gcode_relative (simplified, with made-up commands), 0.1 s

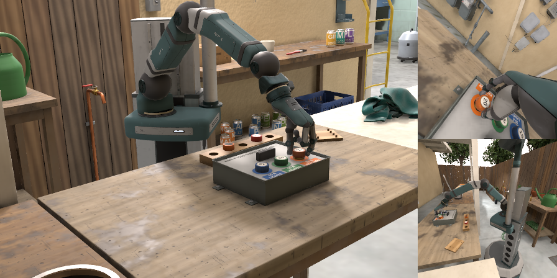R 515 525 79, 1 -1 -100, 66 75 0, 10, tips 2 30 124, 29 64 125, 7 45 69. Base. Camera 1771 571 511, -93 -21 -30, -21 98 -3

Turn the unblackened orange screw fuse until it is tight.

G91 G1 X0.0 Y0.0 Z0.0 A0.0 B0.0 C0.0 S0.0
M100 (thumb) 2.0 -0.1 -0.1
M100 (index) -1.4 0.9 0.0
